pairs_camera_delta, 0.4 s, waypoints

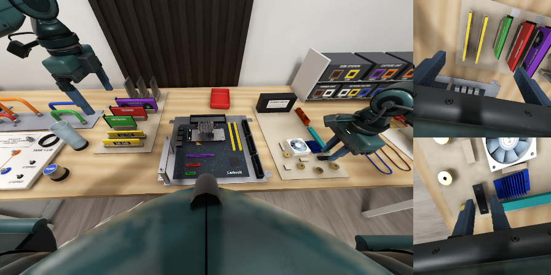R 408 51 456, 0 64 77, -5 -77 64, 24. L -318 -119 408, 0 64 76, -3 -76 64, 110. Base. Head 0 50. Camera 427, 0 -64 -77

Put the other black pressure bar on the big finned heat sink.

R: position x=-1 y=+13 z=+13 rotation rx=+0.0 ry=-0.3 rz=+0.3 grip=-3 | base forward=+0 left=+0 turn_left=+0.0
